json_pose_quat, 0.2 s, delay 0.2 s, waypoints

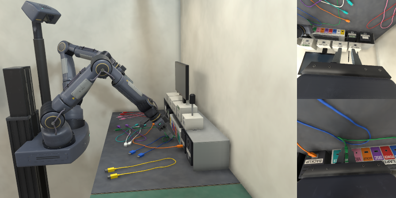R 646 -118 33, 59 -1 -81, 1 100 0, 9. L 445 179 291, 70 0 -71, 0 100 0, 30. Base. Camera 447 -1372 521, 7 97 -22, 100 -8 -4
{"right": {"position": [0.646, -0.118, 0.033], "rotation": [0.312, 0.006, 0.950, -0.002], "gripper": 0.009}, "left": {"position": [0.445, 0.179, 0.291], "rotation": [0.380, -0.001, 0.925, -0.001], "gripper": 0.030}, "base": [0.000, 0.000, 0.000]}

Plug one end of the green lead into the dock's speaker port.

{"right": {"position": [0.660, -0.119, 0.033], "rotation": [0.308, 0.000, 0.951, -0.002], "gripper": 0.000}, "left": {"position": [0.446, 0.178, 0.291]}, "base": [-0.001, 0.000, 0.000]}
